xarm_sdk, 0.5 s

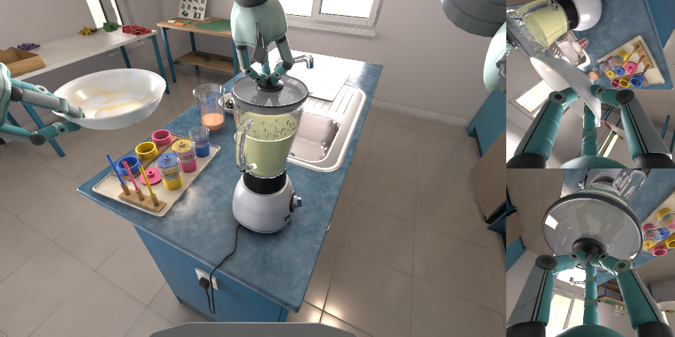R 595 -24 446, 32 -18 -93, 50 87 0, 4, tips 0 -17 145, 3 5 145, -6 5 145. L 455 299 429, 60 -41 -69, -56 40 -72, 0, tips 0 7 146, 4 -6 145, -5 -6 146. Base. Head 0 43. Camera 110 3 644, 73 0 -69, 0 -100 0
right.set_servo_cartesian([595.2, -24.3, 446.4, 179.8, 21.8, 150.1])
right.set_gripper_position(23)
right.move_thumb(0.0, -16.7, 145.1)
right.move_index(3.4, 4.5, 145.1)
right.move_middle(-6.1, 4.5, 144.6)
left.set_servo_cartesian([455.1, 299.4, 428.9, -133.6, 0.2, -124.9])
left.set_gripper_position(0)
left.move_thumb(0.0, 6.9, 145.6)
left.move_index(4.0, -6.3, 145.2)
left.move_middle(-5.2, -5.7, 146.0)
base.move(0.0, 0.0, 0.0)
head.move(0.0, 43.0)

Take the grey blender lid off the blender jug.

right.set_servo_cartesian([593.2, -23.1, 416.4, 179.8, 21.8, 150.2])
right.set_gripper_position(280)
right.move_thumb(0.0, 19.1, 119.2)
right.move_index(-33.5, -19.5, 98.2)
right.move_middle(31.8, -18.5, 99.7)
left.set_servo_cartesian([454.1, 299.7, 430.2, -133.2, 0.3, -124.9])
left.set_gripper_position(328)
left.move_thumb(-3.0, -31.0, 111.7)
left.move_index(-28.4, 23.4, 104.4)
left.move_middle(32.8, 20.3, 98.0)
base.move(0.0, 0.2, 0.0)
